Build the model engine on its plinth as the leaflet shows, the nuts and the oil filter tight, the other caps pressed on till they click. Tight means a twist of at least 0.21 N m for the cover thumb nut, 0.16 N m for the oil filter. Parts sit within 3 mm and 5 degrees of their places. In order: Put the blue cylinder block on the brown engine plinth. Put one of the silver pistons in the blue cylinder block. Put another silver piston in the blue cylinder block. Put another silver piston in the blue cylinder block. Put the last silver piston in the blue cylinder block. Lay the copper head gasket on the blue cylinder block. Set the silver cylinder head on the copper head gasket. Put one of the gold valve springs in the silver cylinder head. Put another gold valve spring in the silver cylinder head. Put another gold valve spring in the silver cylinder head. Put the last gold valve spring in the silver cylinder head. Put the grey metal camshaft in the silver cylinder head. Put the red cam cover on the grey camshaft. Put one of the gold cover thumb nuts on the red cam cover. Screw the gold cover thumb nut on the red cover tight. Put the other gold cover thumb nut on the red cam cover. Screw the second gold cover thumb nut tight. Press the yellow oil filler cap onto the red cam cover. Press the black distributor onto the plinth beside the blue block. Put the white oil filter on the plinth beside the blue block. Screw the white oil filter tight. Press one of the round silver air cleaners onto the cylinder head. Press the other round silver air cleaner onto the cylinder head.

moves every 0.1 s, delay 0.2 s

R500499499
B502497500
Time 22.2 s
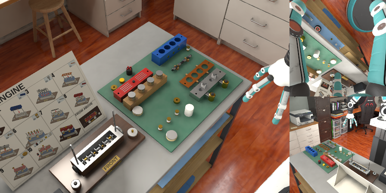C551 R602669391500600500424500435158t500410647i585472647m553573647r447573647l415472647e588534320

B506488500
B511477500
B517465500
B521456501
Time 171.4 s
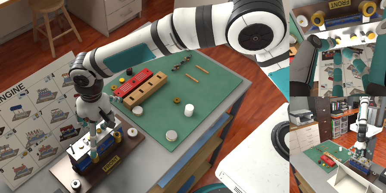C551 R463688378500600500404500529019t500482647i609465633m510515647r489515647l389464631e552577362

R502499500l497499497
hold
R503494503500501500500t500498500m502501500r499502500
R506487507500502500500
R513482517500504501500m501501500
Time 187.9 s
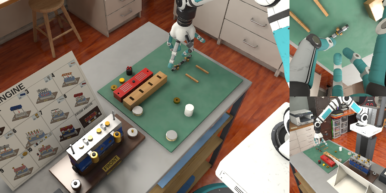C551 R542713488499600499429500570021t500481647i608465634m511515646r489515646l387463629e578588413

R504522505
R501510500501499500500
R500503499
hold
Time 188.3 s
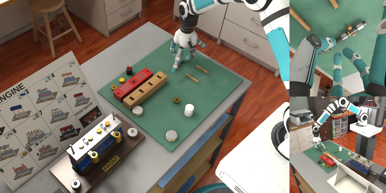C551 R544721491499600500427500568021t500481647i608465634m511515646r489515646l387463630e578594419

hold
hold
R501499499
R501499498
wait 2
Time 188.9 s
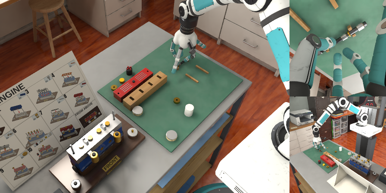C551 R544722491499600500427500568021t500481647i608465634m511515646r489515646l387463630e578594419

hold
R500505499
R500511499500499499500
R500513500
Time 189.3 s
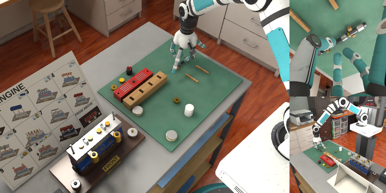C551 R544723490500600500427500568021t500481647i608465634m511515646r489515646l387463630e577595419

R500511500
R501509499
R501507499
R501503500
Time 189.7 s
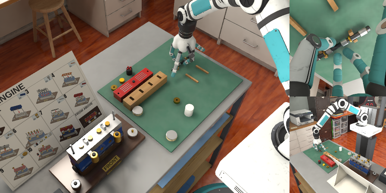C551 R544728491500600500426500568021t500481647i608465634m511515646r489515646l387463630e576598421

hold
hold
Rt500504500i505499495m498498500r502498500
Rt500505500m497497500r503497500
Rt500505500m497497500r503496500
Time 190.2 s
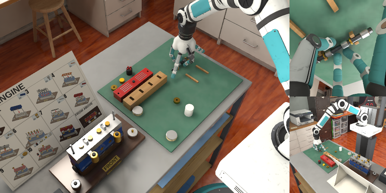C551 R544729491500600500426500568021t500481647i608465634m511515646r489515646l387463630e576599421

Rt500505500m497496500r503496500
Rt500505500m498496500r503496500
Rt500500499m497496500r503496500
Rm497495500r503495500
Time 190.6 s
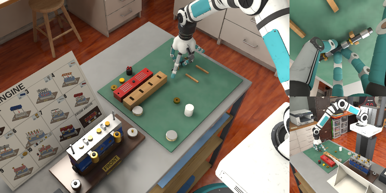C551 R544729491500600500426500568010t500487648i608465633m508511647r493511647l387463630e576599421

Rt500500499m496495499r501499499
R501500499m496494501r502498499
Rt500505498i504499496m497496497r504496497
Rt500508496i501500499m495494494r506493496l504501503
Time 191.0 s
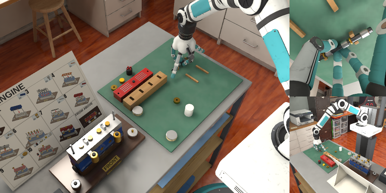C551 R544729491500600500426500568008t500485647i608465633m506509648r493509648l387463630e576599421

Ri497501502m495494493l507502506
Ri495501504
Rt500506497i496501503l506502505
Ri498501501l506502505
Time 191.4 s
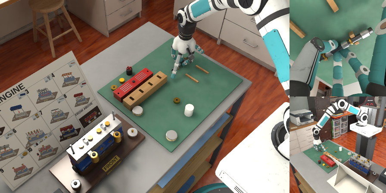C551 R544729491500600500426500568007t500487646i604466637m506509648r494508648l392465634e576599421

Rl506502505
Rl506502504
R501494499i502499498l502501502
R501484499
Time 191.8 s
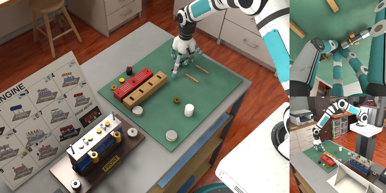C551 R544729491500600500426500568007t500487646i597469642m506509647r494508648l399467639e576599421

R498471496m496494496r506493495l502501501
R494459491
R488453482
R482452474l503501502
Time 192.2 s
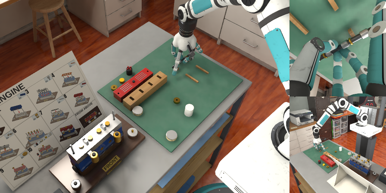C551 R543721490500600500426500568006t500487647i595469643m507508647r494508647l402468641e577592416

R476456466
R473461462
R471467459
R469471456
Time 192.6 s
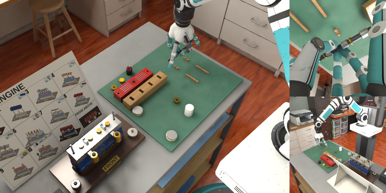C551 R533700475500600501427500568006t500487647i595469643m507508647r494508647l405469643e577579403

R468474454
R467477454
R467480454
R467482453
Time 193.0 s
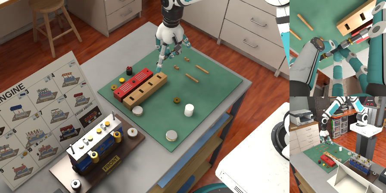C551 R519689456500600501427500568006t500487647i595469643m507508647r494508647l406470643e575572390

R467484452
R466486452
R466488452
R466489452
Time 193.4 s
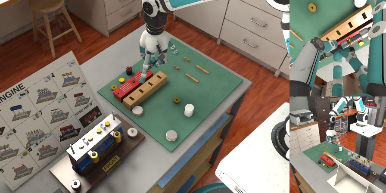C551 R505683438501600501427500568006t500487647i595469643m507508647r494508647l406470643e573568380

R466491452
R466492452
R466494451
R466496451r504494496l499500499
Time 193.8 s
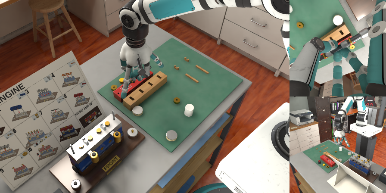C551 R488678414501600501427500568006t500487647i595469643m507508647r494508647l406470643e568568373

R466498451
R465501451
R466505452l502500501
R468509454
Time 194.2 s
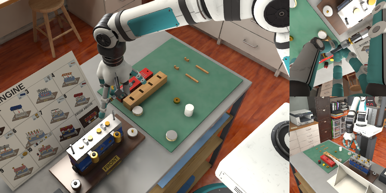C551 R472678393501600501427500568006t500487647i595469643m507508647r494508647l405470643e560571366

R474515461500501501500
R482521473500502501500
R491523486
R498520495
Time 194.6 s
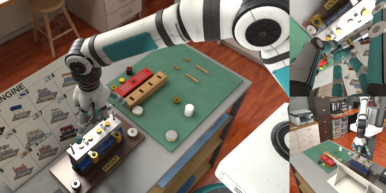C551 R460685376501600501428500569006t500487647i595469643m507508647r494508647l407470644e551577361

R501513500
R502505500
hold
hold
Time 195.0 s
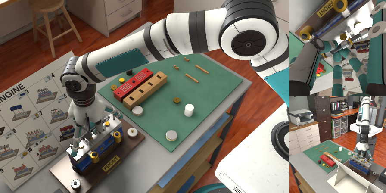C551 R459691375500600501428500569006t500487647i595469643m507508647r494508647l407470644e548580361

hold
hold
hold
R502498501
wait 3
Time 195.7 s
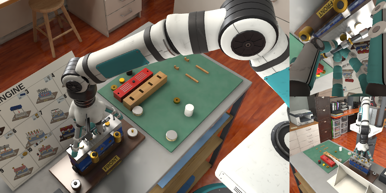C551 R459691375500600500428500569006t500487647i595469643m507508647r494508647l407470644e548580361

R501500500
R501501500501498499500
R502502501502497498500
R502502500
R502502500
